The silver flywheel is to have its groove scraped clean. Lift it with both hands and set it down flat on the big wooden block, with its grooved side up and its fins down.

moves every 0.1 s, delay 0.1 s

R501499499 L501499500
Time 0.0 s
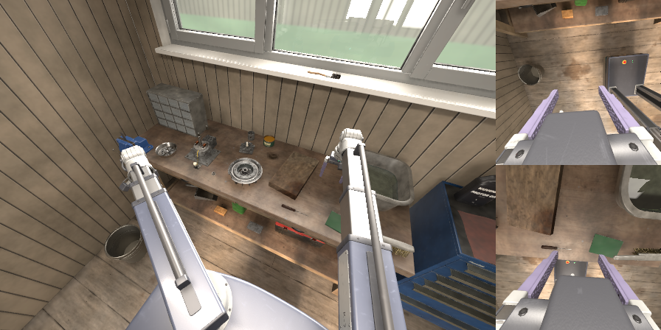C547 R597680392500600500589500455080e590617368 L401680368500600500589500455080e415617347

R496499503501500500500 L505499505501499499500
R488499509503499500500 L512499513502498499500
R477499517505498500500 L522499525504497498500
R467499524507497500500 L531498537507496496500
R461498529509496500500 L536497543508495495500
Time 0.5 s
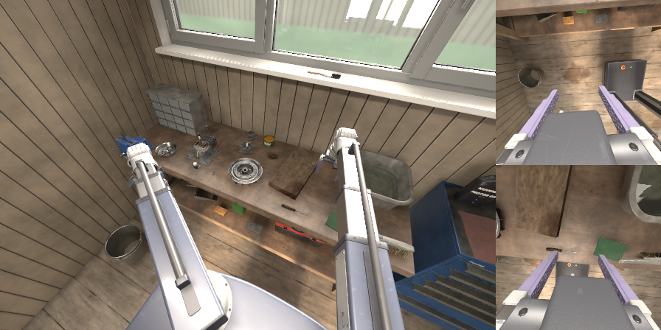C547 R591680397500600505590502456080e586617370 L407680375502600503591499458080e418617350

R459497530510496500500 L537497545508495495500
R460496529509496500500 L537496544508495495500
R460496529509496500500 L537495545508495495500
R460495529509496500500 L537495544508495495500
R459495529510496500500 L538494545508495494500
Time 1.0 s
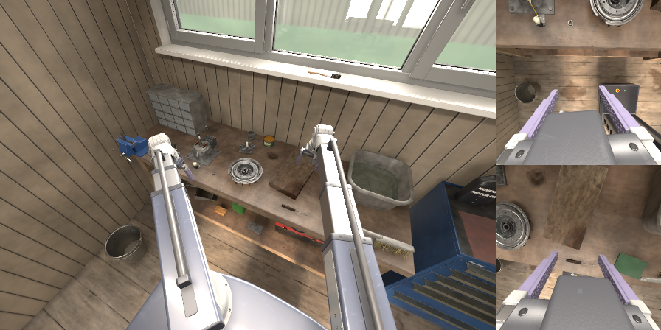C547 R570679412500598520593507464080e569617374 L425679398510598517594497466080e428617362

R460494529510496500500 L537493544508495494500
R459493529509496500500 L537493545508494495500
R459493530509496500500 L537492544508494495500
R459492529509496501500 L538491544509495495500
R460491529510496501500 L537491544509495495500
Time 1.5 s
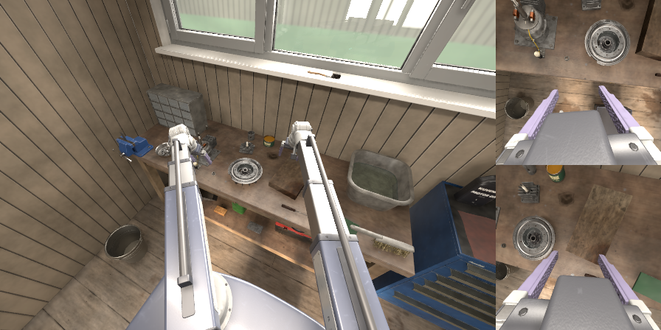C547 R550676427499594535595512471080e551617380 L444676420516594531596492474080e439617375

R460490529510496500500 L537490545508495495500
R459490529509496500500 L537490544508495495500
R459489529509496500500 L537489544508495495500
R460489528509496500500 L536488544508495495500
R460488528509496500500 L536487544508495495500
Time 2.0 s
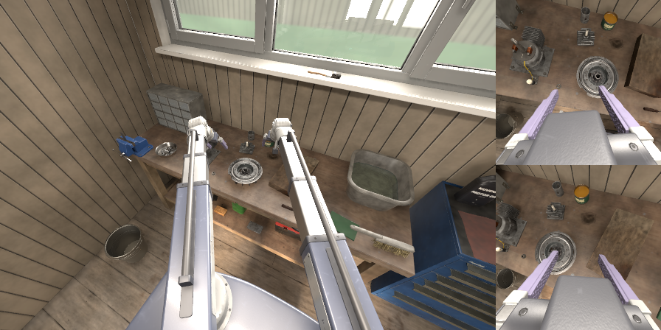C547 R531673441496588548597515479080e535617386 L460673440520588543597488481080e452617388

R465489525508497500500 L532489538507495495500
R473491519507498500500 L525490529506496496500
R483493511 L516493518
R493496504502499501500
L502497500501500500500
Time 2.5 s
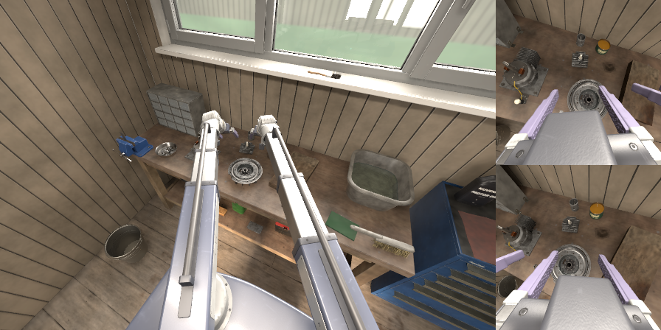C547 R515669452494582558598517486080e522617391 L474669458522581554597483486080e462617399

hold
hold
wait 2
R501500499 L501500499
R501503499e499505499 L501504499e500505500
R501509499e499511499 L501509499e500511500
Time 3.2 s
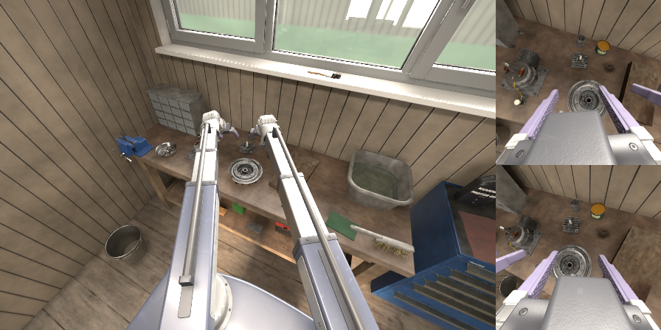C547 R515669453493581558597518486080e523617392 L475668458522581554597483486080e462617399

R501515499e499517499 L501515499e500517500
R501520499e499521500 L501520499e500521500
R501525499e499523501 L501525499e501523502
R501529499e499524504 L501529499e501524504
R501528499501500500500e499524503 L501529499e501524503
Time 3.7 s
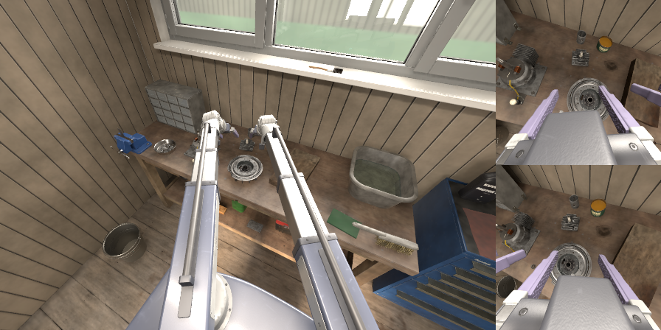C547 R515669453493581558597518486080e523619392 L475668458522581554597483486080e463619399

R501528498e499524502 L501528499e501524502
R500526498e499524500 L501526498e500524500
R500526499e499524500 L501525498e500524500
R501525499e500524500 L500525499e500524500
R501527499e500524501 L500527499e500524502
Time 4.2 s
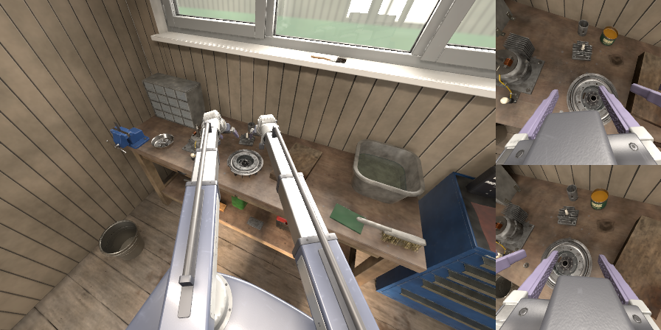C547 R514669453494582557598517486080e522617392 L475669458522582553598483486080e463617400

R501527499e500524501 L501527499e500524501
R501527499e499524501 L501526499e500524501
R501526499e500524500 L501525499e500524500
R501526499e500524501 L500526499e500524501
R501527499e499524501 L500527499e500524501
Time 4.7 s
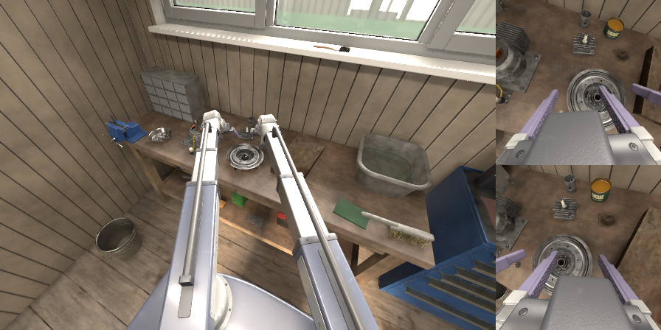C547 R515669453494582557598517486080e522617392 L475669458522582553598483486080e463617400

R501527499e499524501 L501527499e500524501
R500526499e499524500 L501526499e500524500
R500526499e499524500 L501526499e500524500
R500527498e500524501 L501526499e500524500
R501525499e500524500 L501525499e500524499
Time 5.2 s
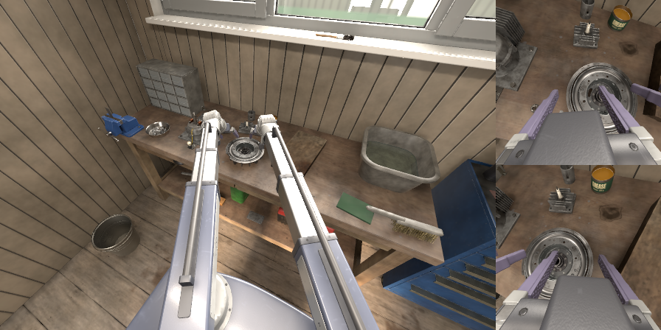C547 R514669453494582557598517486080e522617392 L475669458522582553598483486080e463617400

R501521499e500524497 L501521499e499524497
R501515499e500518497 L500514499e499518497
R501507499e500510499 L500507499e499510498
hold
hold
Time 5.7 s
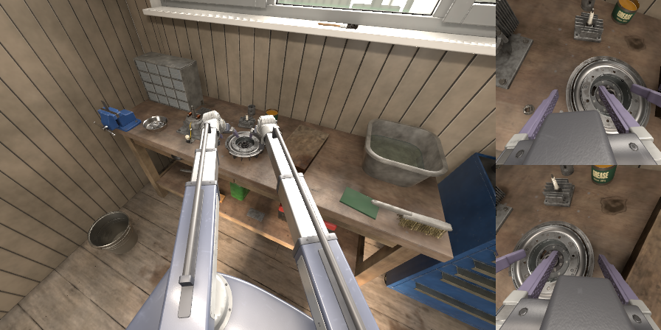C547 R515668453493581558597518486080e522617391 L475668458522581554597482486080e462617399

hold
R503498498 L503498498
R505499497 L505498497
hold
hold
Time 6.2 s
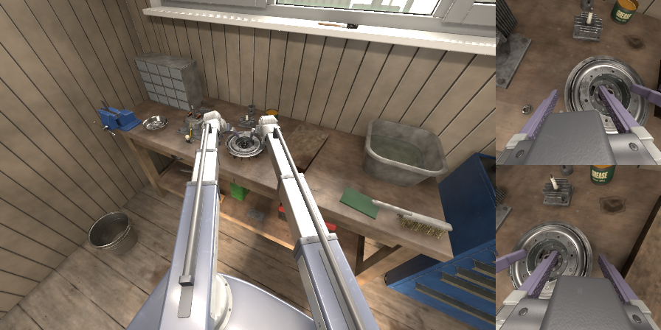C547 R515668452493581558597518486080e523617391 L476668458522581554597482486080e463617399

hold
hold
hold
R501498499
R501498498
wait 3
R501500499 L501500499
R501507499e500508500 L501506499e500508500
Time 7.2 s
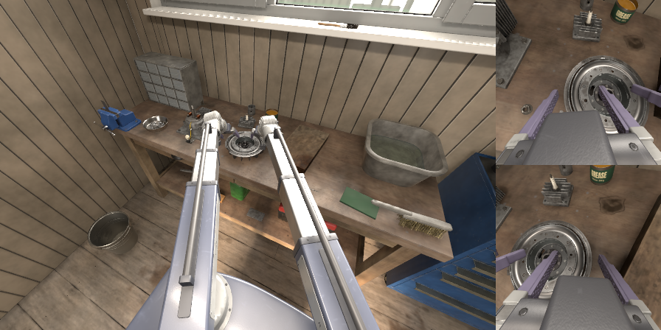C547 R516668452493581558597518486080e524617391 L476668458522581554597483486080e463617399

R501515499e500516500 L501515499e500516500
R501522500e500522501 L501522499e500522501
R501522500e500523500 L500522499e500523500
R501516499e500518500 L500516499e500518500
R500507499e500509499 L500507499e500509500
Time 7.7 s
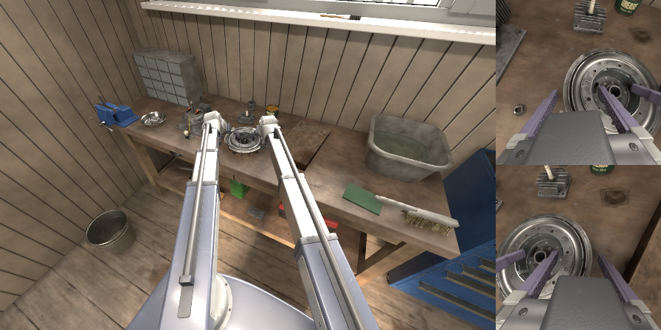C547 R516668452493581558597518486080e524617391 L476668458522581554597483486080e463617398

hold
hold
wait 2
L502498499
R500499499500500500460 L502498499500500500460
R500499499500500500460 L502498499500500500460
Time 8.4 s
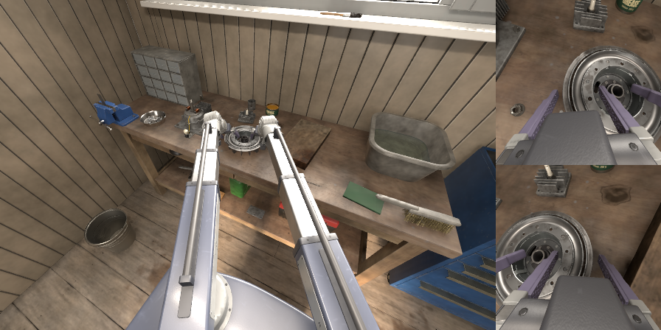C547 R516668452493581558597518486080e523617391 L476668458522581554597483486080e463617398

R500498499500500500460 L501498499500500500460
L501499499500500500460
R500498499500500500460 L501498499500500500460
R501498499500500500460 L502498499500500500490
R502499499500500500490 L502498499500500500490
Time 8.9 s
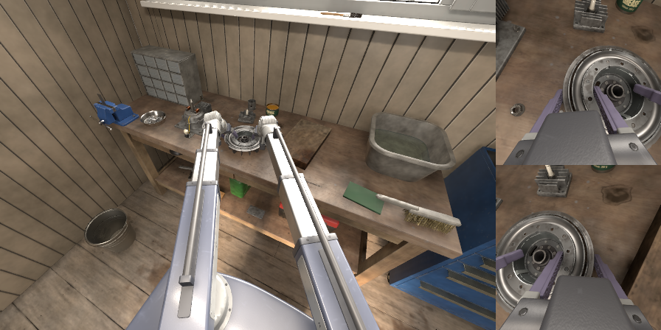C547 R515668452493581558597518486060e523617391 L476668458522581554598483486060e464617398

R502499499500500500490 L502498499500500500490
R501499499500500500490 L503498499
R496499499 L508498498
R491499500 L512498498
R490499500 L514498498
hold
R490499500500499500500
hold
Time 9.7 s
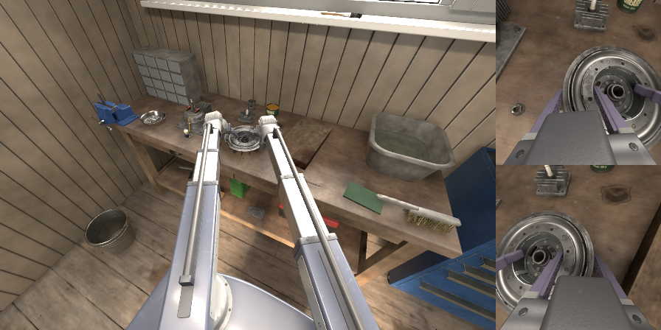C547 R516668452494581558597517486060e523617391 L476669458521581555598484487060e465617398

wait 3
R490496500 L514495497
R490490500e491491501 L514489497e507491499
R489480500e491483501 L513479498e506483499
R488470499e490477499 L512469497e505477498
R487465498e490475497 L511464495e504475495
R487465498e491475496 L511464495e504475494
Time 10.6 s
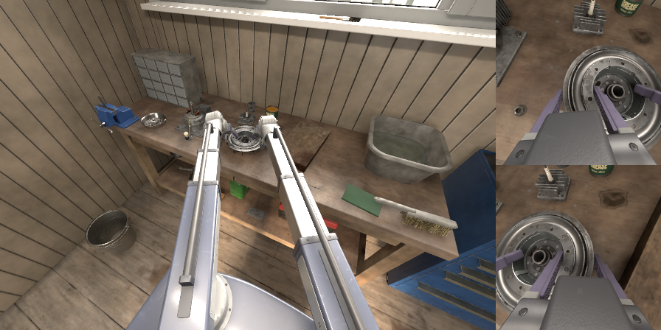C547 R516669452494581558597517486060e523617390 L476669457521582554598484487060e465617398

R487467499e490476498 L511466496e504476496
R488473499e490476503 L512472497e506476501
R488482499e490483504 L512481496e506483502
hold
L511496496
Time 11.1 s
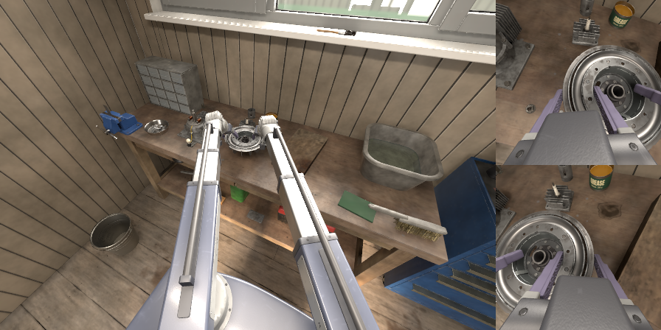C547 R516669452494582558597517486060e523617390 L477669457521582554598484487060e465617398

hold
hold
R496495498 L520494496
R506495497501500500500 L530494496501502498500
R519495497501501501500 L544495497501503498500
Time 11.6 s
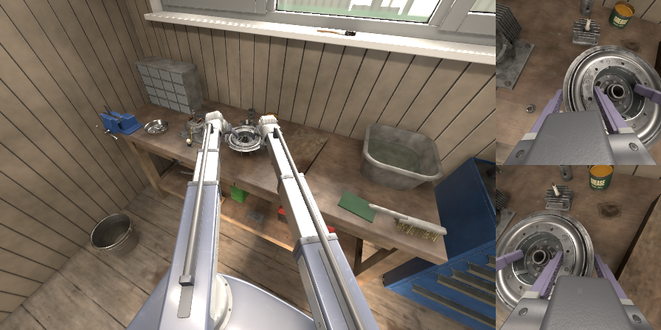C547 R517669452494582558598517486060e524617390 L477669457521582554598484487060e466617398

R528496497501502501500 L552495497501504498500
R536496497501502501500 L560495497501504498500
R540496496501503500500 L565495497501504498500
R543495496501503500500 L567495497501505498500
R543495496501503500500 L568495497501505498500
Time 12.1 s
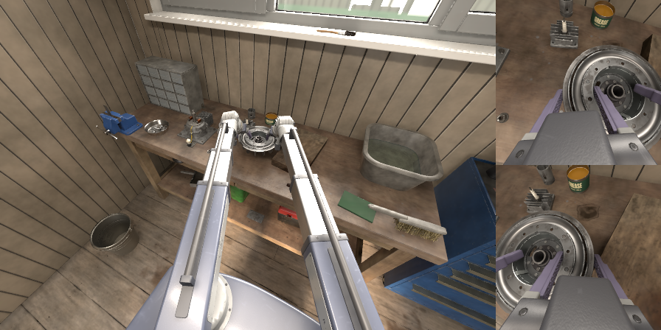C547 R537669450496582558597517482060e540617389 L497669457523582553597484483060e481617399

R543496497501503500500 L568495497501504498500
R543496497501503500500 L567495496501504498500
R543496497501503500500 L567495496501505498500
R544496497501503500500 L568495496501505498500
R543496497501503500500 L568495496501505498500
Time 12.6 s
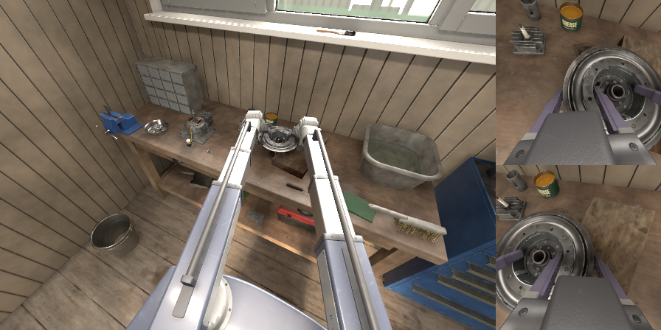C547 R564669449500582558596517476060e561617387 L525669458526582552596484477060e503617401

R543496498501503500500 L567495496501504498500
R539495498501503500500 L564495495501504498500
R533496498501502500500 L558495495501504498500
R524495499501502500500 L548495495
R514495500 L538495495501503498500
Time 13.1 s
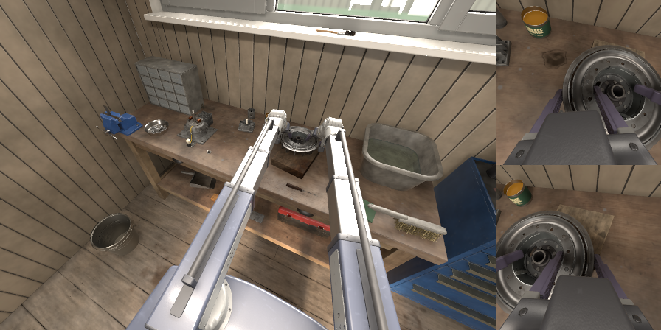C547 R589669447503582558594517470060e581617386 L551669459529582550595484472060e524617403

R501495500 L525495494
R493496501 L516495494
hold
hold
R487498501 L510497494
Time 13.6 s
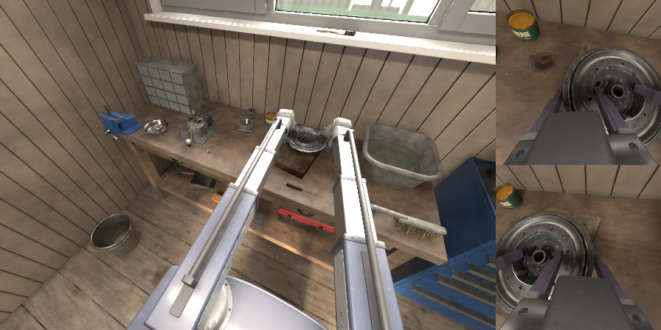C547 R596669446504581558594517469060e587617385 L558669459529582550594484470060e530617404

R487504501e491508503 L510503494e506508497
R487511501e491515503 L510510494e506515497
R487513502e491517503 L510512494e506517498
R487509502e491513503 L511508494e506513498
hold
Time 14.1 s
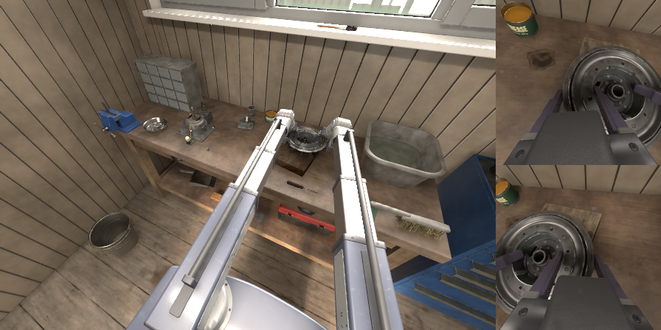C547 R596669446504581558594517469060e587617385 L558669459530582550594484470060e530617404

hold
L511497495
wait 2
R494498500500499501520 L505497497500501498520
R499498498 L499497499
R500498498 L498497499
hold
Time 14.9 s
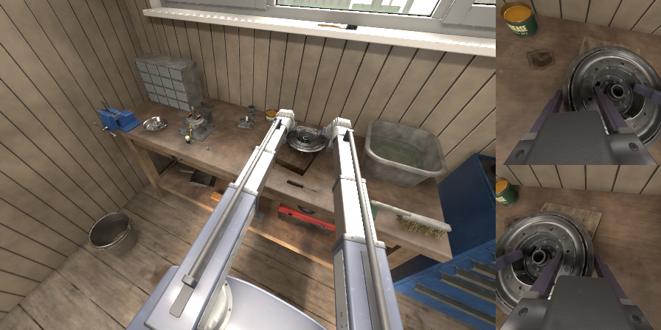C547 R596668447505581558594517469060e587617386 L559668459530581550594483470064e530617404

R500498498
L500499499500500500500
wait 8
R499498499
hold
hold
hold
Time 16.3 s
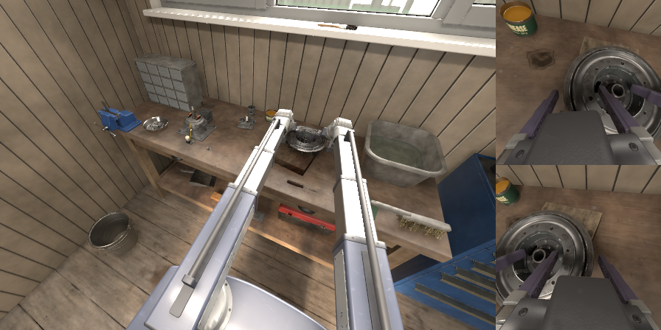C547 R596668447504581559594517470080e588617386 L558668459531581550594483470080e529617405

R500497499 L500496499
R500492499e500493501 L500491499e499493500
R500484499e500485500 L499484499e499485500
R500476499e500480499 L499476499e499480499
R500469499e500476497 L500470498e498476497
R500468499e500476496 L500468498e498476496
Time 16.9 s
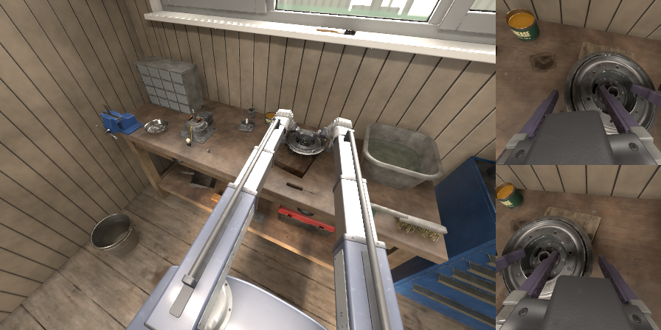C547 R596668447504581559594517470080e588619386 L558668459531581550594483469080e529619405

R500469499e500476498 L500469499e499476498
R500471499e500476499 L500471499e499476500
R500470499e500476499 L500470499e499476500
R500470499e500476499 L500471499e499476499
R500471499e500476500 L500471499e500476500
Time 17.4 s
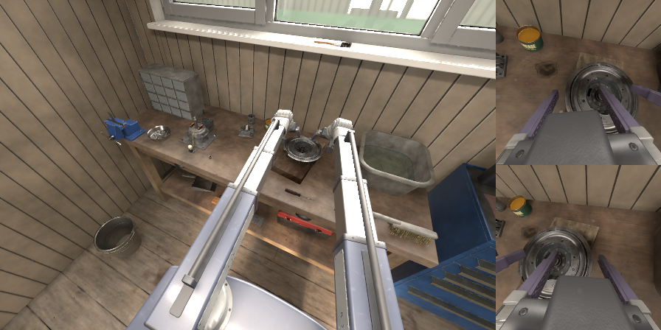C547 R596668447504580560594518470080e588619385 L558668459532580551593482469080e528619404

R499473499e500476501 L500473499e500476501
R499478499e500477504 L500478499e502477503
R500486500e500485503 L500486499e501485503
R500494500
hold
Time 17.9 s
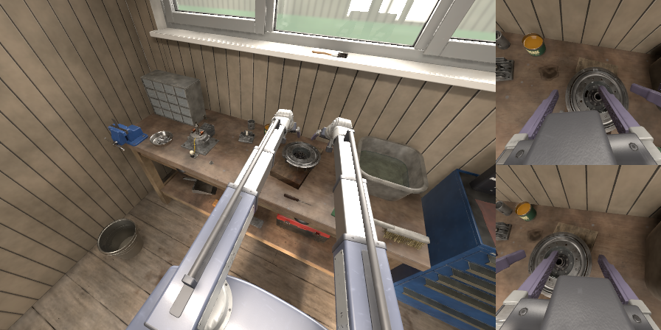C547 R596668447504581558594517470080e588618386 L558668459531581550594483470080e529618405

hold
hold
hold
hold
hold
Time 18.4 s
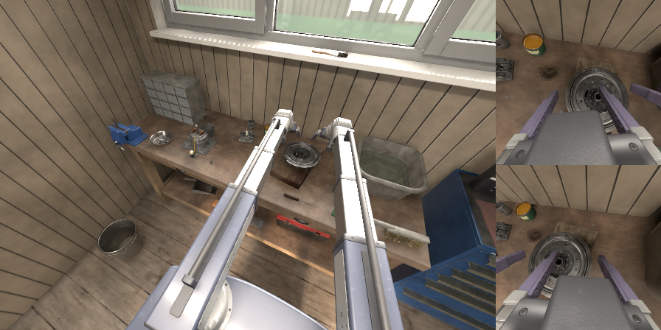C547 R596668447504581558594517470080e588617386 L558668459531581550594483470080e529617405

hold
hold
hold
hold
hold
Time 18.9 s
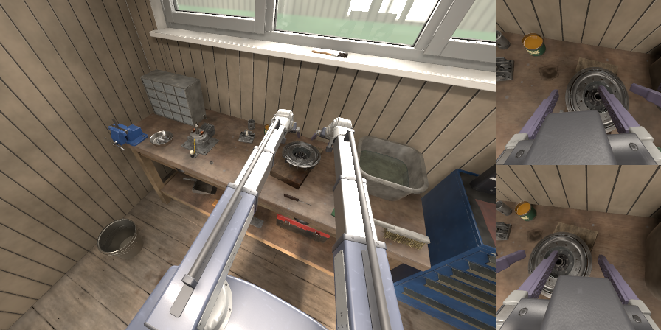C547 R596668447504581558594517470080e587617386 L558668459531581550594483470080e529617404

done
